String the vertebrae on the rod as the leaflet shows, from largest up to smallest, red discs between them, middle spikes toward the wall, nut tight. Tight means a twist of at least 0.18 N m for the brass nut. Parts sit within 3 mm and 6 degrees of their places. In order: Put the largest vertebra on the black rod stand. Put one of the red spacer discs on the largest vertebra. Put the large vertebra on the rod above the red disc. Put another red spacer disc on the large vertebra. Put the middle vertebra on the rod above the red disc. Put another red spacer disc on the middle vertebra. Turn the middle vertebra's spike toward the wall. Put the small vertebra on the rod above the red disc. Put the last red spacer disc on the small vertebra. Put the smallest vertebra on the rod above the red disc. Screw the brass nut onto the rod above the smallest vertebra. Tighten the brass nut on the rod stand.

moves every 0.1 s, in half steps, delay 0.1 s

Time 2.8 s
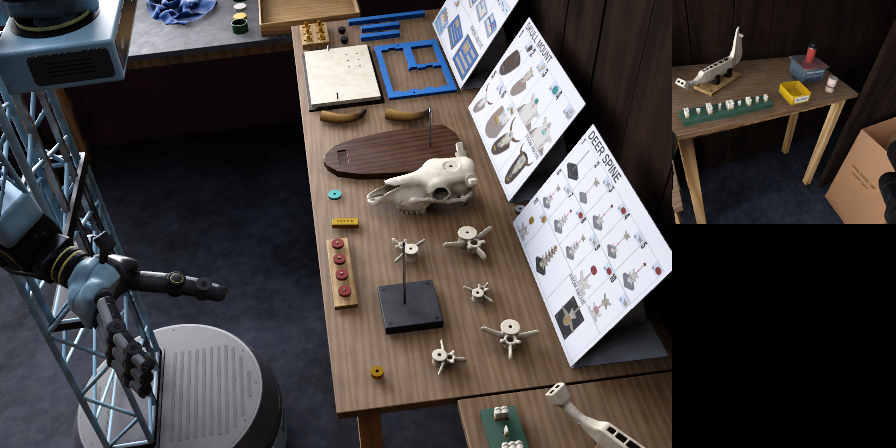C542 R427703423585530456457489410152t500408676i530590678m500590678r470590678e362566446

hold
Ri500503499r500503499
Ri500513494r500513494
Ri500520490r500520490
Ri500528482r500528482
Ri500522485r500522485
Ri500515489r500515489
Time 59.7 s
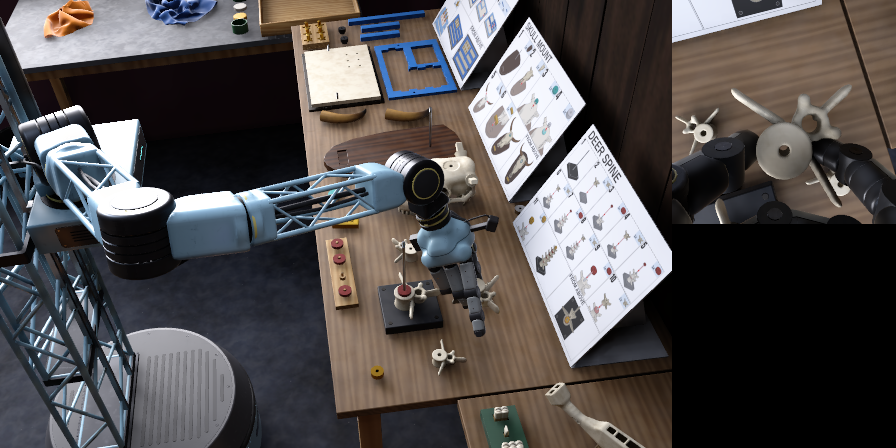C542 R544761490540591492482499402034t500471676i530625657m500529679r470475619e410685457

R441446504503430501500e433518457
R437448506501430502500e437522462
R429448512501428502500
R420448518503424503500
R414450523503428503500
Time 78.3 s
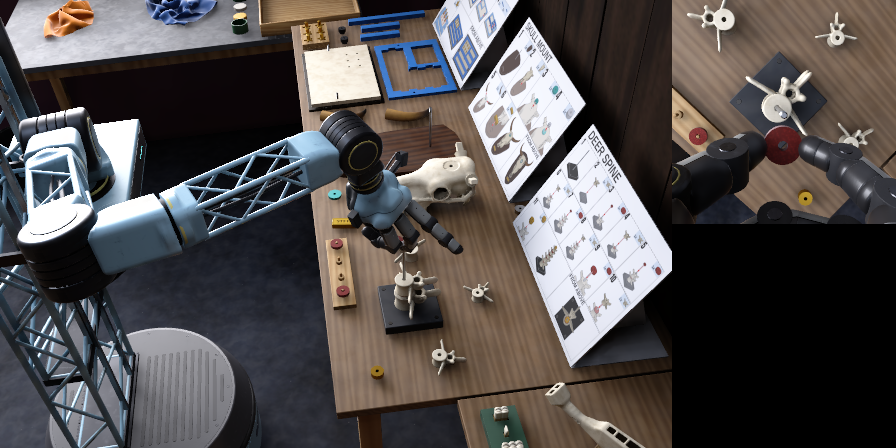C542 R509741504525595517573493432022t500475675i530625657m500521678r470475619e387682445

R508504508
R508504508
R508502508
R510502509501502502500
R509502509
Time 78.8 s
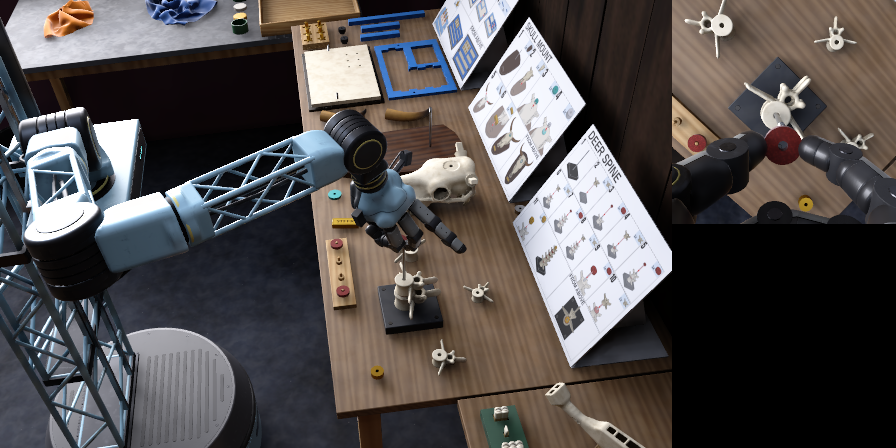C542 R512742506525595517573494431022t500475675i530625657m500521678r470475619e390682447

R508504508
R505506507
R503506503
R501506502
R500506500
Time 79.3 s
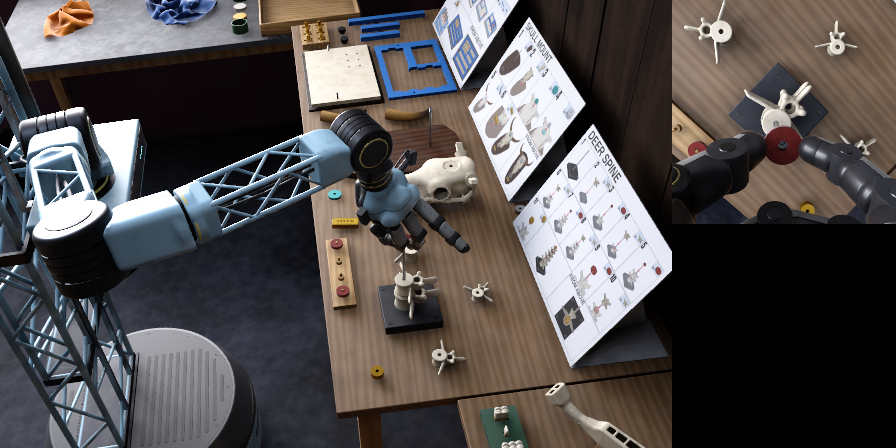C542 R513743507524595517572494431022t500475675i530625657m500521678r470475619e391682447

R500506500
R501506502
R501506502
R500508500
R500510500
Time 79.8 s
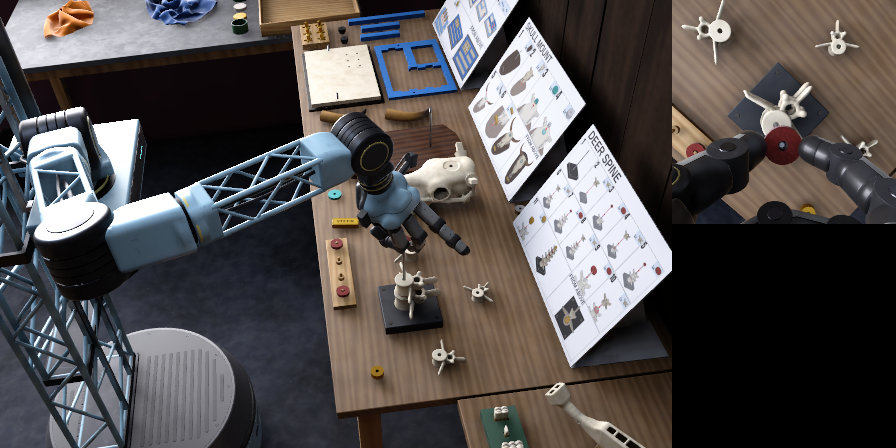C542 R513745508524595517572494431022t500475675i530625657m500521678r470475619e392683447

R500508500
hold
hold
R498500501
R498510501
R500526500
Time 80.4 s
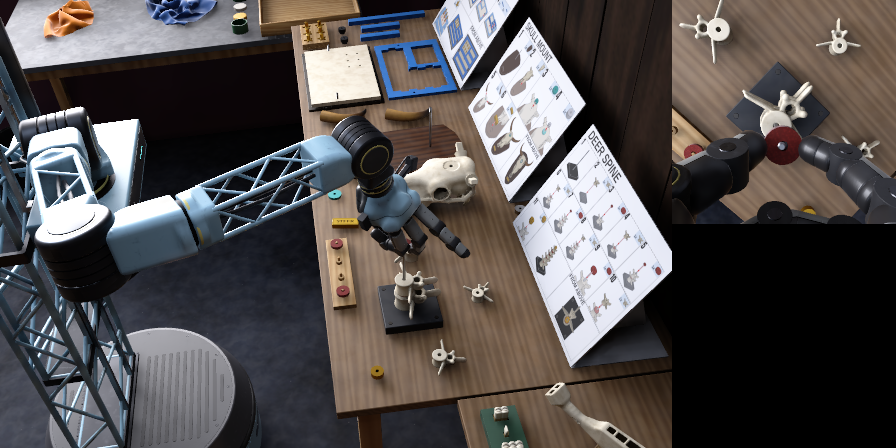C542 R513746507524595517572494431022t500475675i530625657m500521678r470475619e392684447

R500544500
R500554500
R500558500
R500560500
R500554500
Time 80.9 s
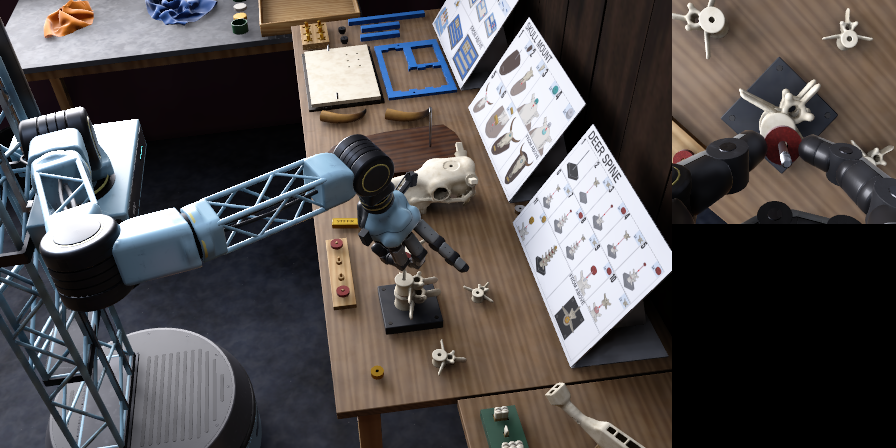C542 R513759508524595518572495431022t500475675i530625657m500521678r470475619e392690446

R500544500
R500532500
R500522500
R500514500
hold
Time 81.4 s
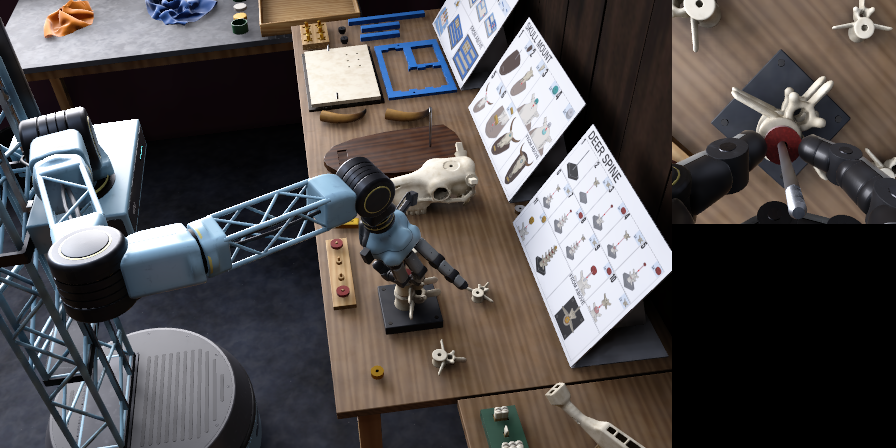C542 R513768507524595517572494431022t500475675i530625657m500521678r470475619e393694445

hold
hold
Rt500486500m500510500
Rt500482500m500508499
Rt500482499m500507498
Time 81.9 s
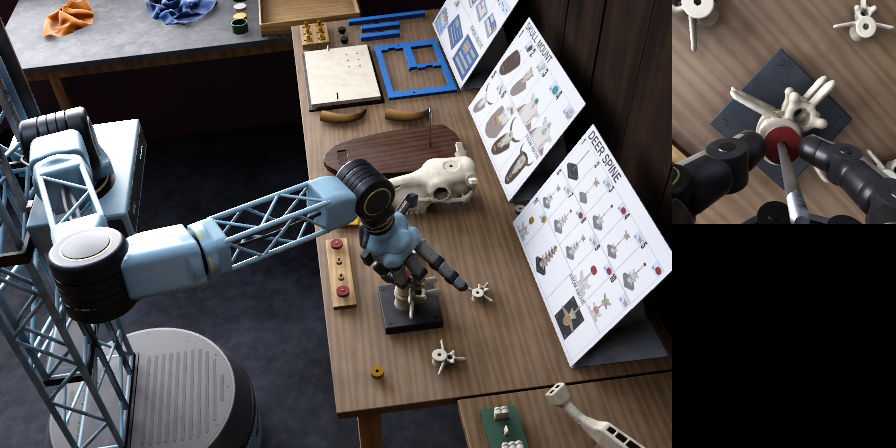C542 R513769507524595517572494431025t500474675i530625657m500521677r470475619e393694445

Rt500489500m500510500
Rt500498500m500506501
Rt500503501m500504502
Rm500500501
hold
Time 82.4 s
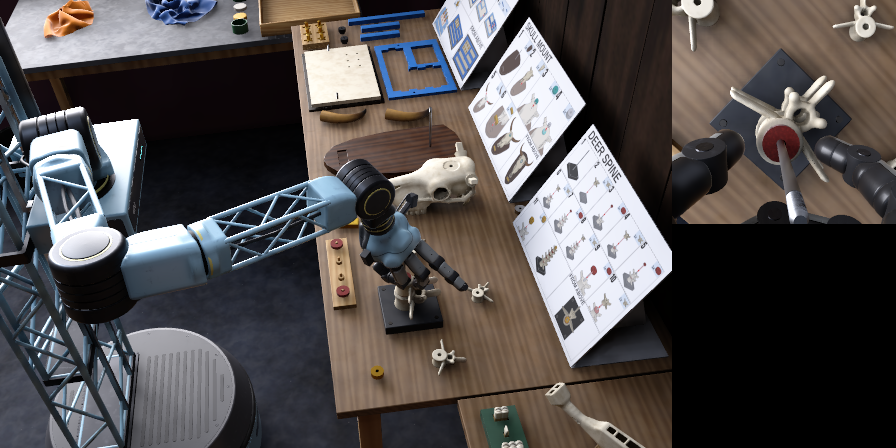C542 R513769507524595517572494431051t500459676i530625657m500534678r470475619e393694445

hold
hold
R498476501
R500448504500498500500
R506414515502490499500
R514402531503480501500e523472516
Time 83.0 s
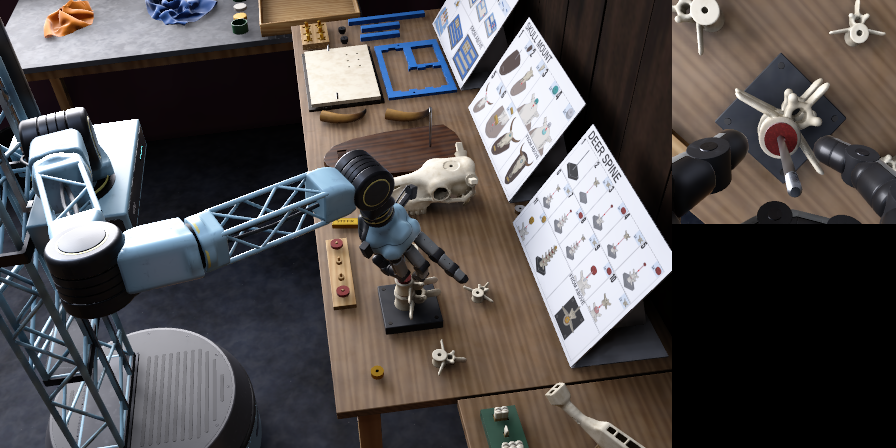C542 R513762508524595518573494432049t500461676i530625657m500533678r470475619e392691445

R524424564503466501500
R529468596503454503500
R529526610505448502500
R522568604506446504500
R514596590506446504500
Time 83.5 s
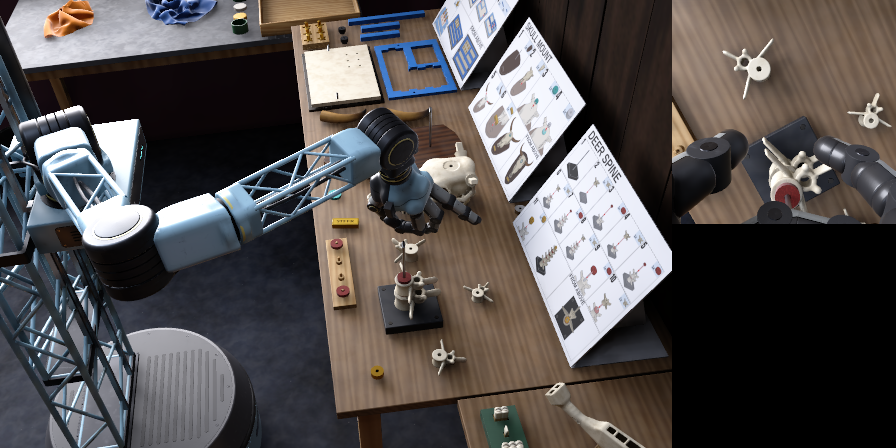C542 R519753528515595528592497462049t500461676i530625657m500533678r470475619e405691452

R511602580505448502500
R507600569503458501500
R504590553503470501500
R503568536503482501500
R500548520500492500500
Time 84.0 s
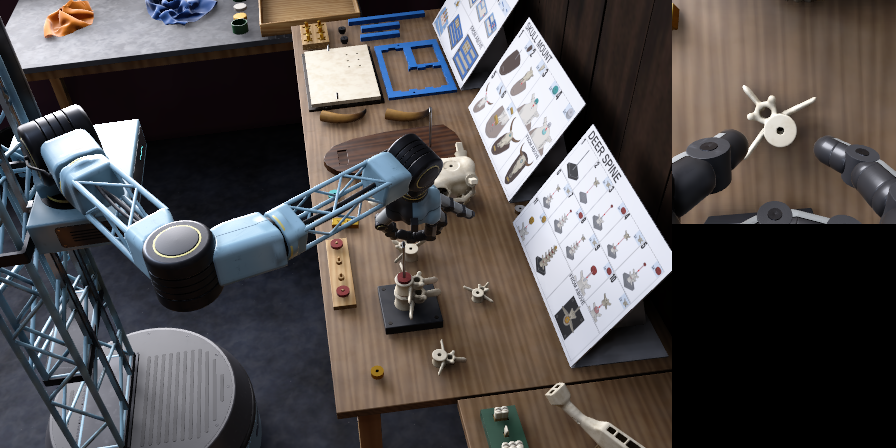C542 R521779547500594535600500500049t500461676i530625657m500533678r470475619e423711462

R500524509
hold
hold
hold
hold
R497514493500502500500
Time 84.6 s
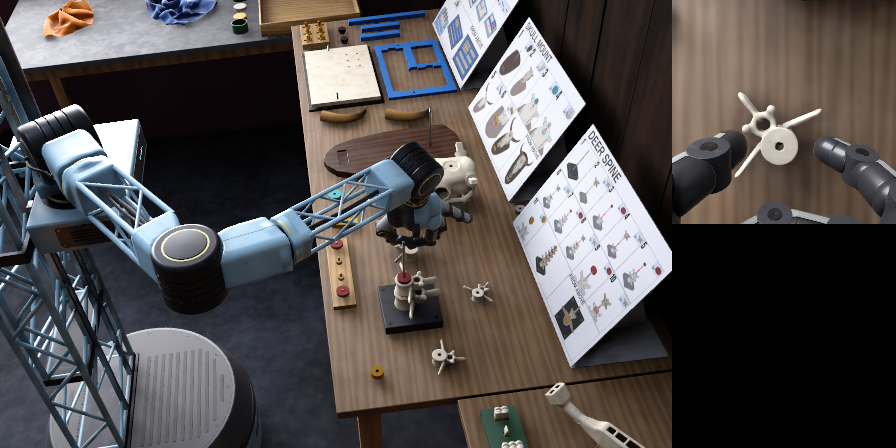C542 R521782548500594534600500500049t500461676i530625657m500533678r470475619e423712463

R494530485500504500500
R494540485500506500500e490530491
R498536495e494528496
R499530503
R501522506
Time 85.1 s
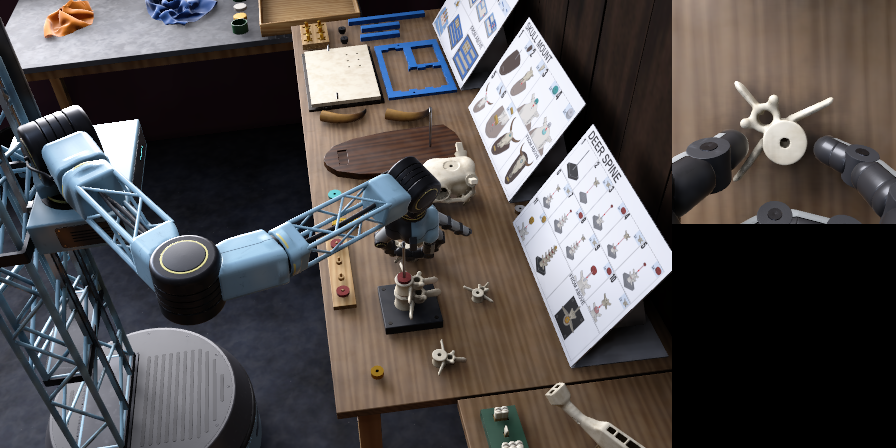C542 R520790546501594534600500497049t500461676i530625657m500533678r470475619e421717462

hold
R499504503
hold
hold
Rt500506500m500490500
Rt500511499
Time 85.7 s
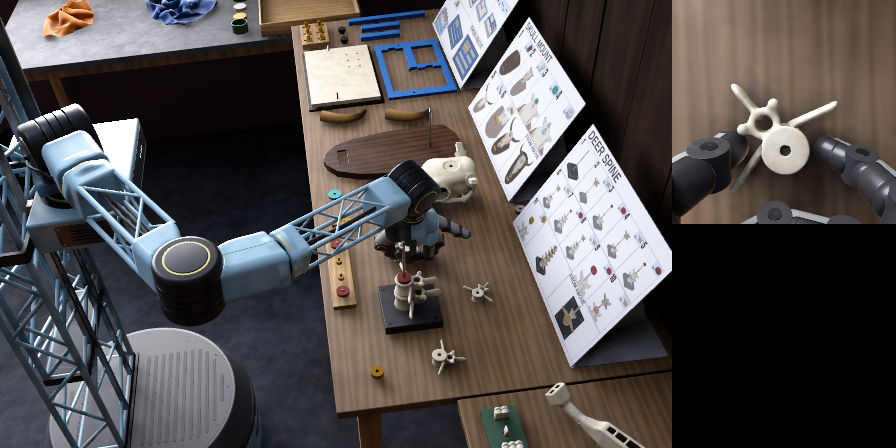C542 R520792547501594534600500497048t500461676i530625657m500533678r470475619e422718462

Rt500512499m500490500
Rt500511499m500494500
Rt500509499m500490499
Rt500507499m500488499
Rt500503499m500487498
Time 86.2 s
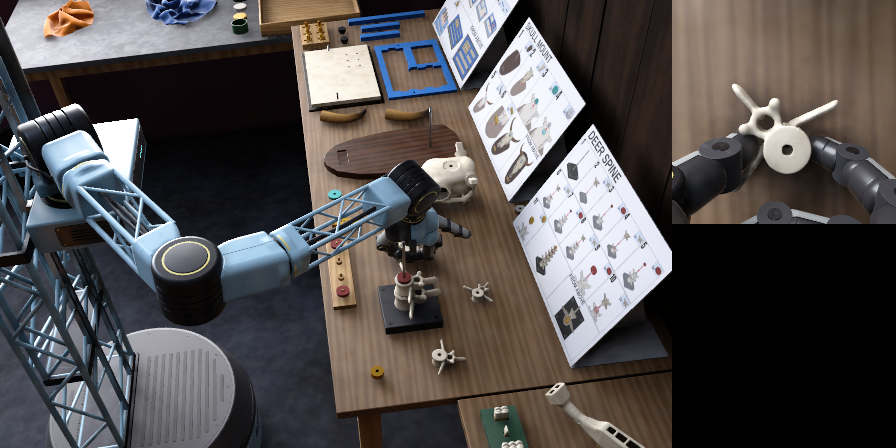C542 R520792547501594534600500497033t500470676i530625657m500526679r470475619e422718462

Rt500501498m500485496
Rt500499498m500483494
Rt500499498m500483494
hold
hold
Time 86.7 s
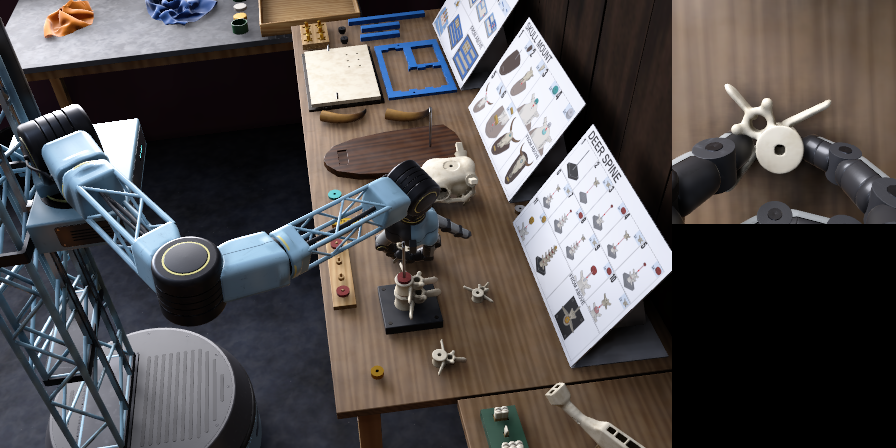C542 R520792547501594534600500497033t500464676i530625657m500520678r470475619e422718462

R500478500501502502500
R498452496500508500500
R494428485500530500500
R486418473500556500500
R482422469500570500500
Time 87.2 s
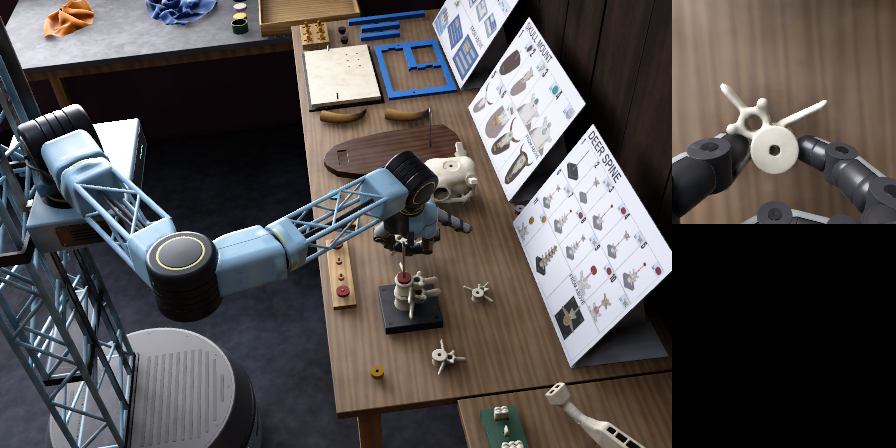C542 R520784546504594534599500488033t500462675i530625657m500518678r470475619e420713460

R482432469500574500500
R483444472501572502500e455438476
R484448474501570502500e460440483
R484450479501570502500e465436489
R484450479500570500500
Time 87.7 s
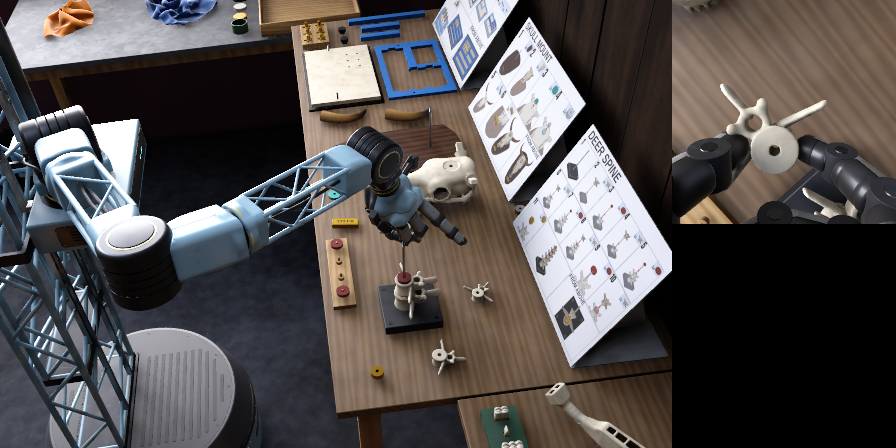C542 R516767538522594525573501431033t500462675i530625657m500518678r470475619e407695453

R482452479500570500500
R482454479500570500500
R482452479500570500500e485426515
R483452477498572501500e489426520
R482450473499572503500e491426524
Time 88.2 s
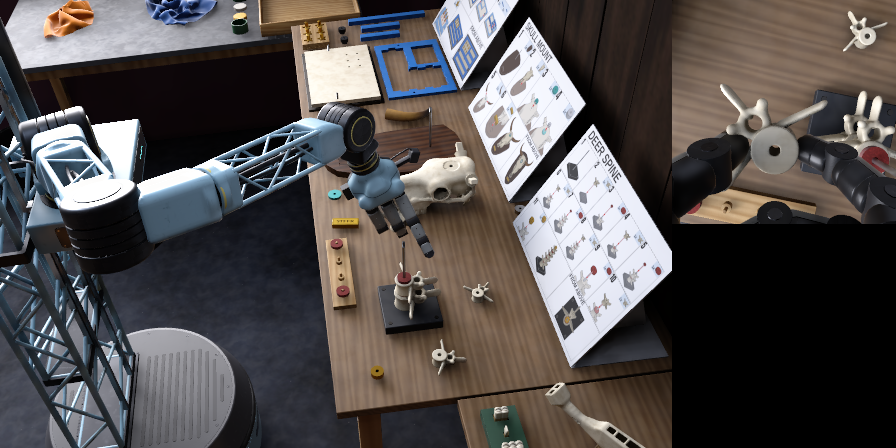C542 R511753532533594505512502401033t500462675i530625657m500518678r470475619e400672455

R481450467500574500500e491426528
R481450458500576500500e488430527
R486454443500572500500e487440525
R492462438501562502500e488454518
R502478445499540503500e491474510
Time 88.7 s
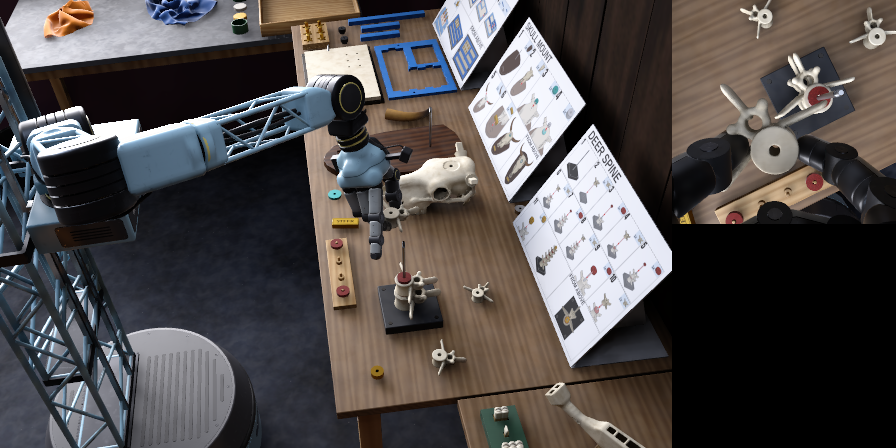C542 R507741520529594485449502414033t500462675i530625657m500518678r470475619e396656460

R506490460498518501500e497492503
R506498480
hold
R500500500500500500500
hold
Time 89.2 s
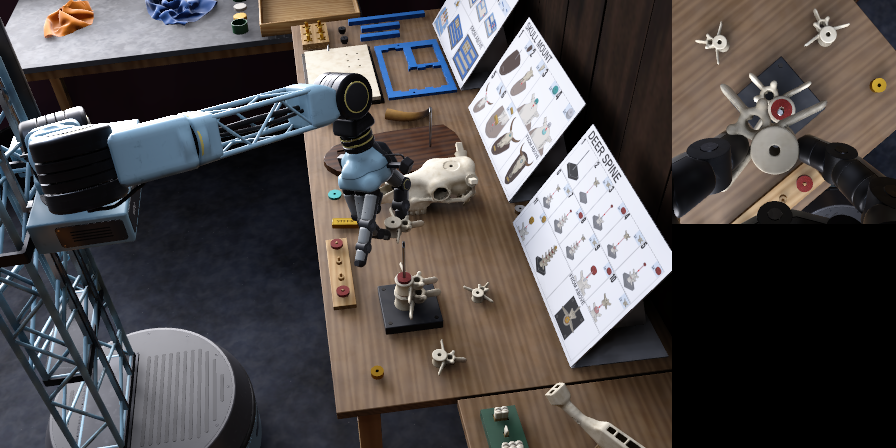C542 R508739512527595481438502421033t500462675i530625657m500518678r470475619e395655461

hold
R504498498498500501500
R507498495
R510498493
R509500491
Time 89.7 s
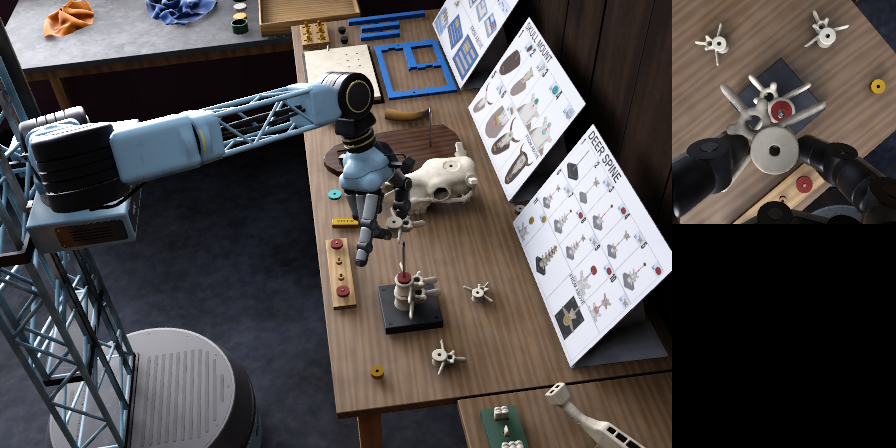C542 R509739512526595481438501422033t500462675i530625657m500518678r470475619e396655461

R508500492499500503500
R508500492
R508500492498498501500
R508500492
R508502492
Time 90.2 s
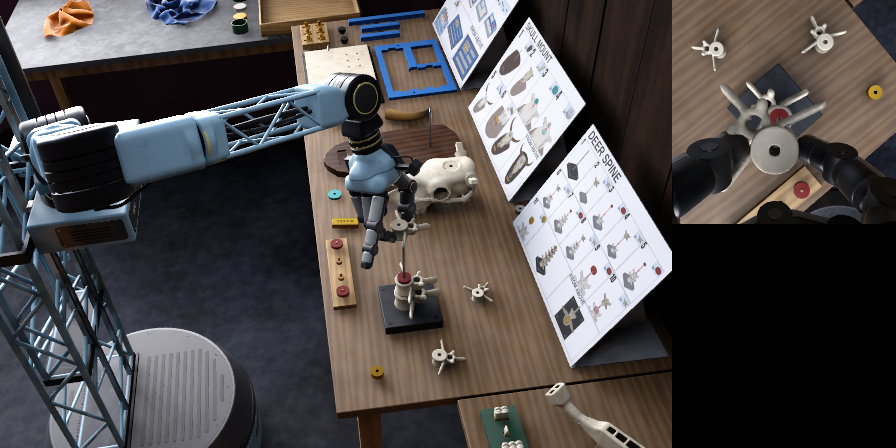C542 R511739510525595480438500421033t500462675i530625657m500518678r470475619e397655461

R508502494
R507506495
R503506497
R502506499
R500504500
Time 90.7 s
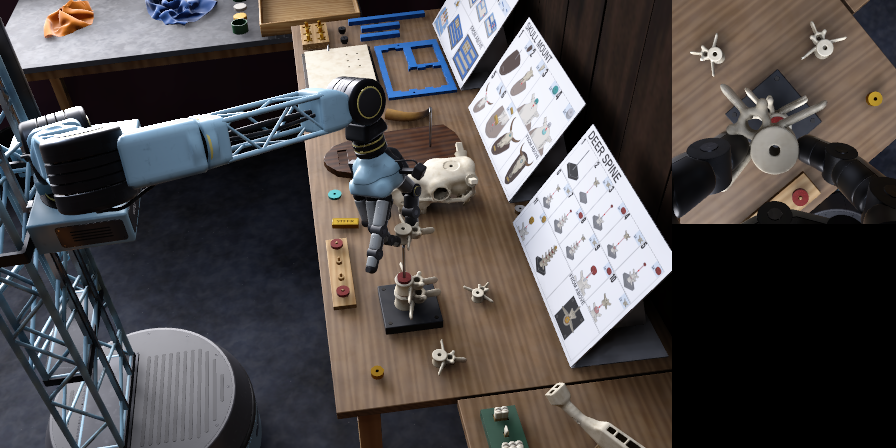C542 R512740508525595480439500421033t500462675i530625657m500518678r470475619e398656461

R500506500
R500506500
R500506500
R499506503
R498510501
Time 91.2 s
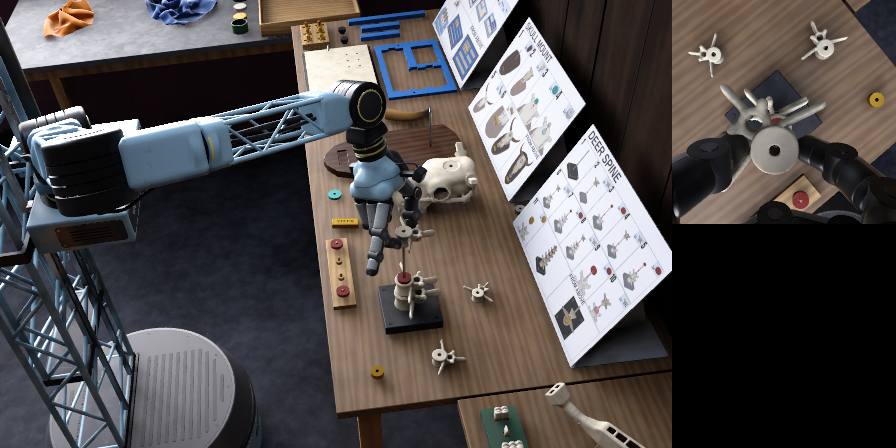C542 R513742508525595480439500421033t500462675i530625657m500518678r470475619e398657461

R500510500
hold
hold
hold
R500504500
R500520500
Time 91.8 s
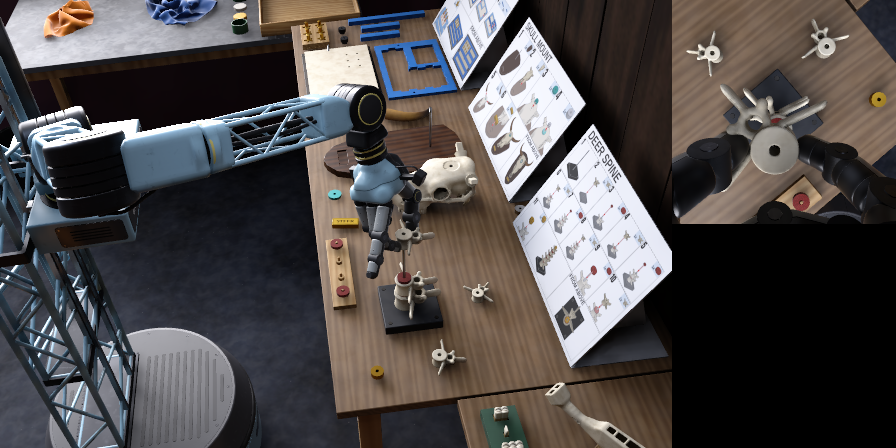C542 R512744508525595480439500421033t500462675i530625657m500518678r470475619e399658461

R500538500
R500554500
R498560501
R500562500
R500560500500500500500
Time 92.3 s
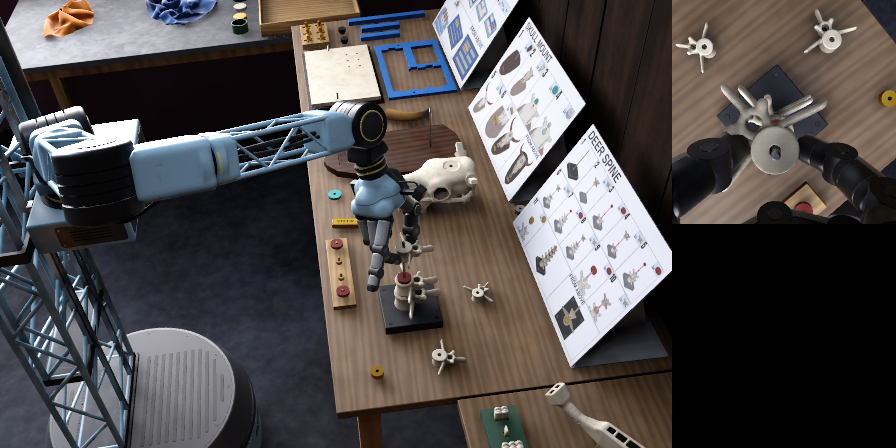C542 R512754508525595480439499421033t500462675i530625657m500518678r470475619e401662460

R497552499
R498540501
R498526501
R500518500
hold
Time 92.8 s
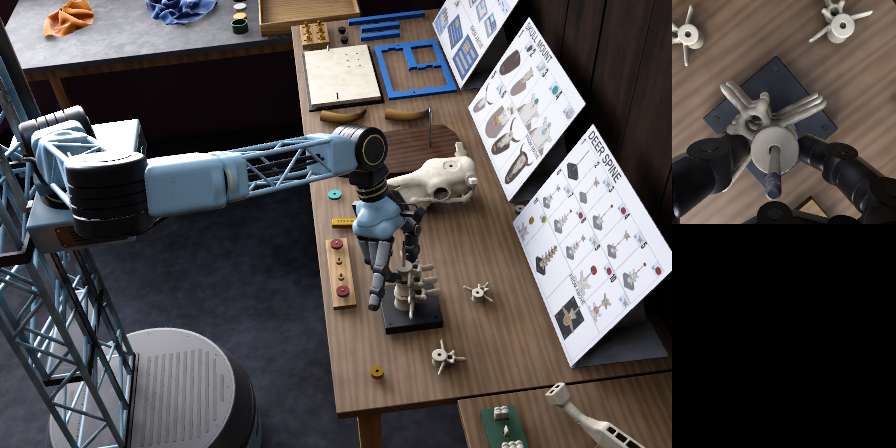C542 R512766508525595480439499421033t500462675i530625657m500518678r470475619e404667459

hold
hold
Rt500499501m500509500
Rt500499502m500507499
Rm500507498
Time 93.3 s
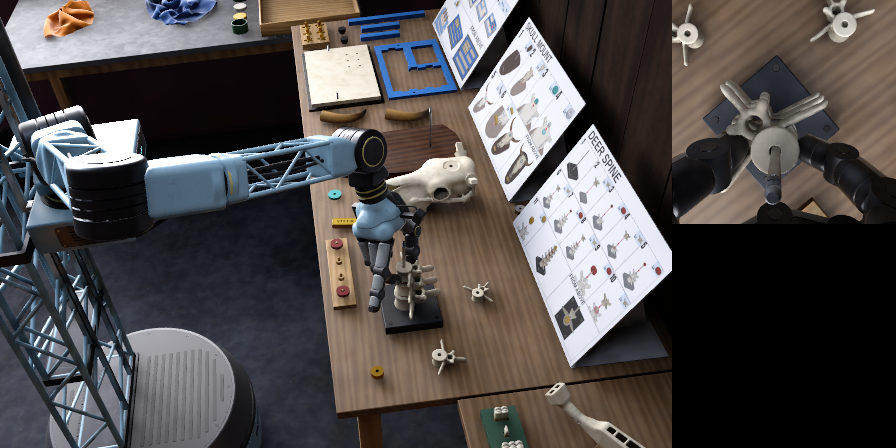C542 R512767508525595480439500421036t500461675i530625657m500520677r470475619e404667459

R500502500t500499502m500509499
Rt500501500m500509501
Rt500501499m500507502
hold
hold
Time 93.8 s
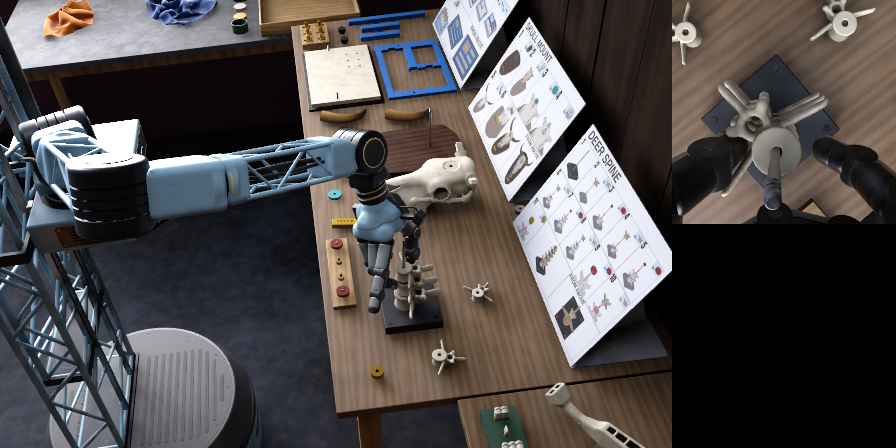C542 R512767508525595480439499421048t500461677i530625657m500532678r470475619e404667459

Rt500500498
Rt500501498
hold
hold
Rt500501501
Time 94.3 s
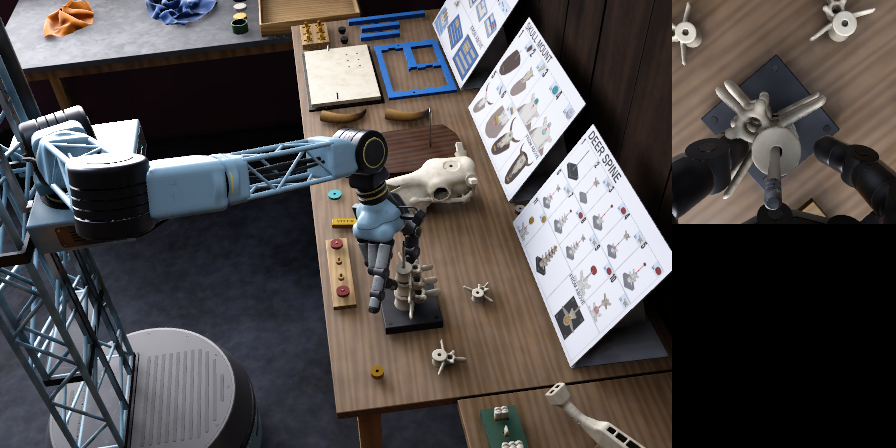C542 R512767508525595480439499421048t500461675i530625657m500533678r470475619e404667459

R497496503t500501502
R495490504t500501503
R493470505
R487454506501504502500t500500501
R453462517499522503500t500500499e484464509
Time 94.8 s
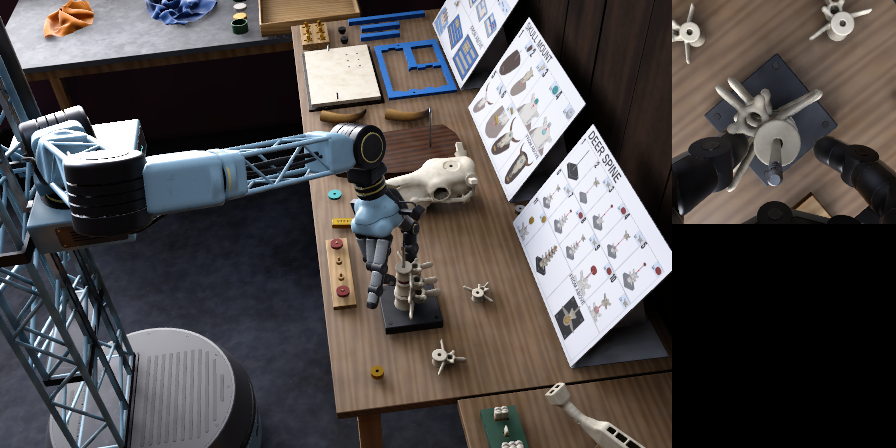C542 R511762509524595480438499422048t500461678i530625657m500533678r470475619e402664460

R417486530499542503500t500500498e489462514
R405518538497558503500e504468520
R412534534498568505500e524480524
R422558532499570507500e538502522
R432572528501568506500e543520518
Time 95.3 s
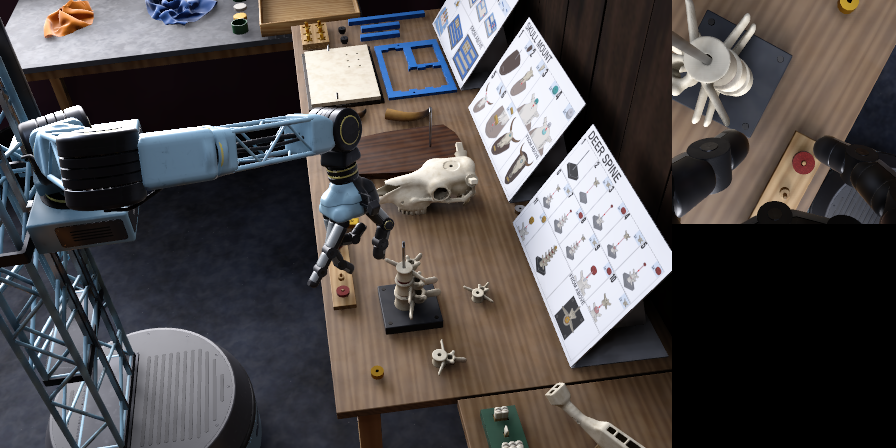C542 R491764516511595471411497455048t500462676i530625657m500533678r470475619e402657463

R450572520501550506500e537530510
R472558510500526504500e528530505
R487534506499510503500
R495514502
hold
